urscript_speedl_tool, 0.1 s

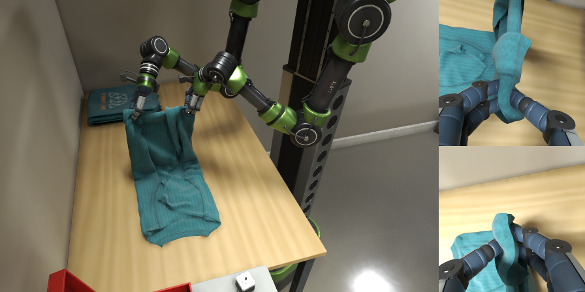R -289 606 893, -41 87 -28, -28 18 94, 2, tips 0 -15 144, 12 4 147, -12 5 146. L -111 609 943, -46 89 -1, -29 -14 95, 1, tips 0 3 145, 12 -17 146, -12 -14 146. Base. Camera 1716, 1 64 77, 100 -1 0

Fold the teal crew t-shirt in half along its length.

speedl(in_tool([0.003, 0.017, 0.000, -0.02, -0.02, 0.03]), a=5) # right
rq_move(255) # right
set_thumb([0.000, 0.000, 0.000]) # right
set_index([0.000, 0.000, 0.000]) # right
set_middle([0.000, 0.000, 0.000]) # right
speedl(in_tool([-0.003, 0.012, 0.000, 0.00, 0.00, 0.00]), a=5) # left
rq_move(255) # left
set_thumb([0.000, 0.000, 0.000]) # left
set_index([0.000, 0.000, 0.000]) # left
set_middle([0.000, 0.000, 0.000]) # left
set_base([-0.001, 0.003, 0.02])
